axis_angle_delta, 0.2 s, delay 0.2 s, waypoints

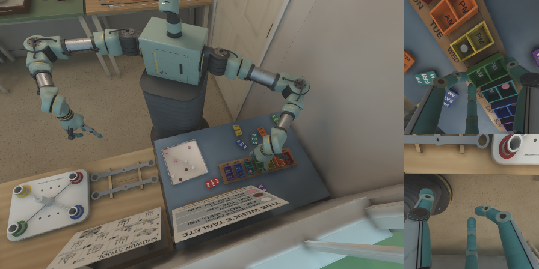R 443 -365 99, 0 0 -100, 1 -100 0, 62, tips 0 -85 146, 13 8 147, -14 8 147. L 337 536 51, -13 8 -99, 89 45 -8, 54, tips 0 74 147, 12 -7 147, -15 -7 146. Base. Camera 759 252 959, -47 -4 -88, -22 97 7

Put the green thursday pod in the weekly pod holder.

right position: 0.0 0.0 0.0; rotation: -0.92 0.30 0.26 0.3; gripper: 6.1; thumb: 0.0 0.1 0.0; index: 0.0 0.0 0.0; middle: 0.0 0.0 0.0
left position: 0.2 -0.1 -0.4; gripper: 3.9; thumb: 0.0 -2.0 0.4; index: 0.0 1.2 -0.3; middle: 0.0 1.2 -0.3
base: 0.0 0.0 -0.1
